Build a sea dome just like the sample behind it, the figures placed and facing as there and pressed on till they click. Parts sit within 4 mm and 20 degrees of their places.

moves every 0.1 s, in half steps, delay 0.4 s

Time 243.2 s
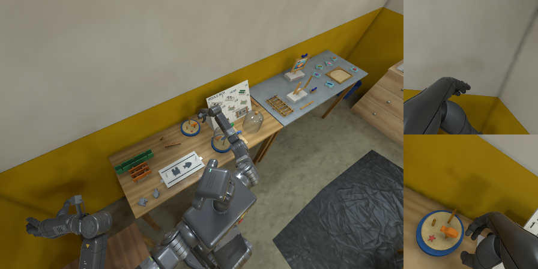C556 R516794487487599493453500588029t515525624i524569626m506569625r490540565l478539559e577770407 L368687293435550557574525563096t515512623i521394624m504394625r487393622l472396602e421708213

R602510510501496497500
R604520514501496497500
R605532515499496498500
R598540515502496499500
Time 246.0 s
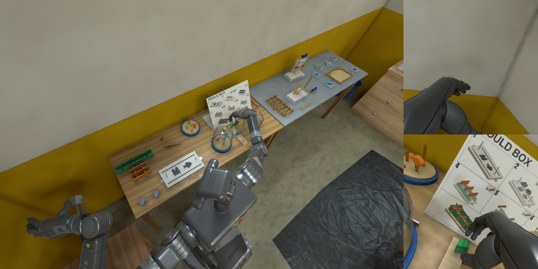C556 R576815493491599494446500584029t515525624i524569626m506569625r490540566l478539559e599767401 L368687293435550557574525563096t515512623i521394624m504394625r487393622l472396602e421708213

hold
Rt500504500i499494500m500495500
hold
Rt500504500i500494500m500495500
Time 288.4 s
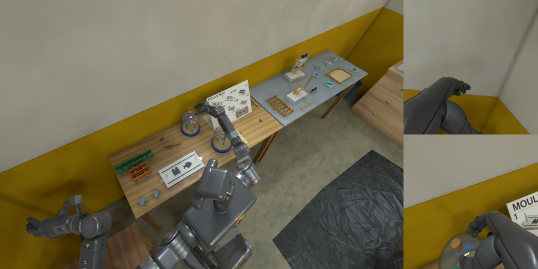C556 R503772490424565503504500600044t515517625i524576626m506576625r490540566l479539559e581773403 L368687293435550557574525563096t515512623i521394624m504394625r487393622l472396602e421708213

R535470481
R518486491
hold
hold
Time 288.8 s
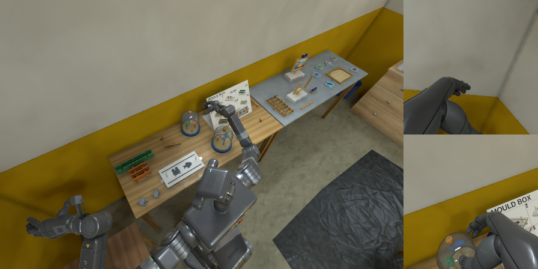C556 R517761482424565503504500600044t515517625i524576626m506576625r490540566l479539559e593771401 L368687293435550557574525563096t515512623i521394624m504394625r487393622l472396602e421708213

R498500501
hold
hold
hold
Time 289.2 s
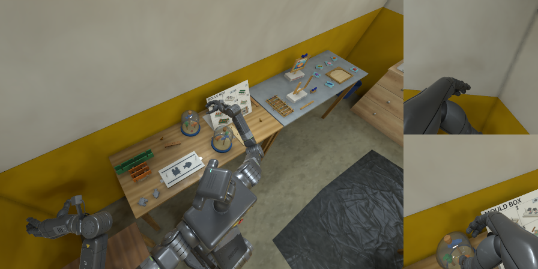C556 R520758480424565503504500600044t515517625i524576626m506576625r490540566l479539559e595770400 L368687293435550557574525563096t515512623i521394624m504394625r487393622l472396602e421708213

R498500501
hold
hold
hold
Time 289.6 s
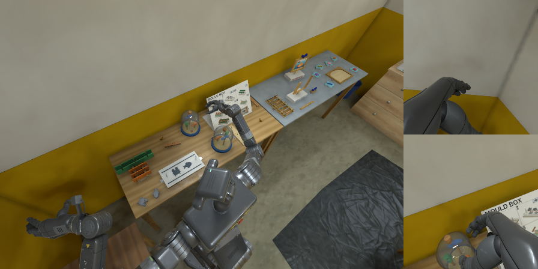C556 R520758480424565503504500600044t515517625i524576626m506576625r490540566l479539559e594770400 L368687293435550557574525563096t515512623i521394624m504394625r487393622l472396602e421708213

hold
hold
hold
hold
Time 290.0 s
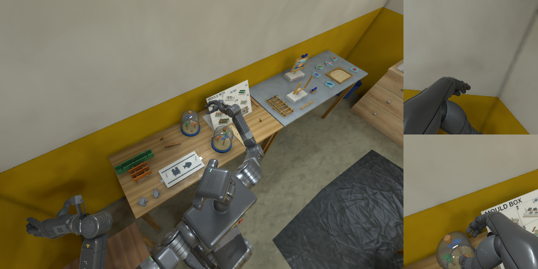C556 R520758480424565503504500600044t515517625i524576626m506576625r490540566l479539559e594770400 L368687293435550557574525563096t515512623i521394624m504394625r487393622l472396602e421708213

done
